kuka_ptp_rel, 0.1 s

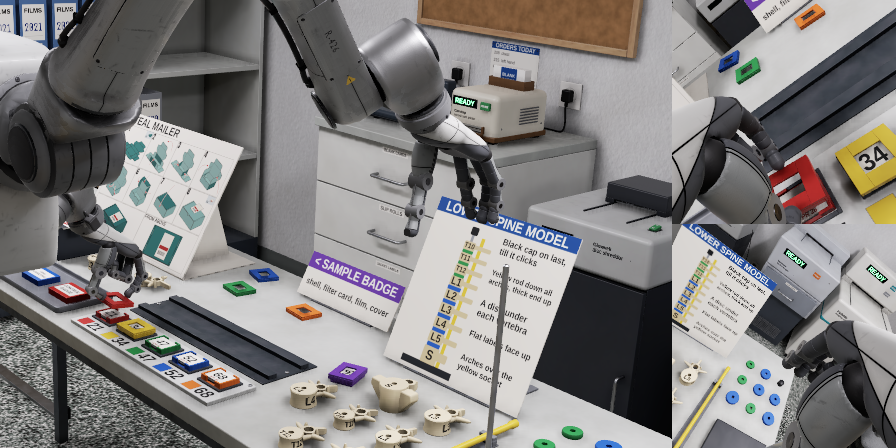R joints 4 139 -22 138 71 -19 68, 486 -426 401, 0 0 -100, 100 0 0, 104, tips 9 -10 133, 25 112 135, 7 113 135, -11 113 131. L joints 3 66 -42 127 20 -61 65, 459 355 51, -12 -3 -99, -99 -4 12, 24, tips 15 -22 122, 17 -76 124, 7 -48 68, -11 -46 60. Torso joints 813. Base. Camera -470 -1332 782, 62 73 -29, 77 -64 5

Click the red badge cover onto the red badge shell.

R: PTP_REL {A1 0.10, A2 0.01, A3 -0.11, A4 0.04, A5 -0.03, A6 0.02, A7 0.01}
L: PTP_REL {A1 -0.14, A2 -0.02, A3 0.00, A4 0.05, A5 -0.16, A6 0.03, A7 0.05}
L: GRIP(9.1)
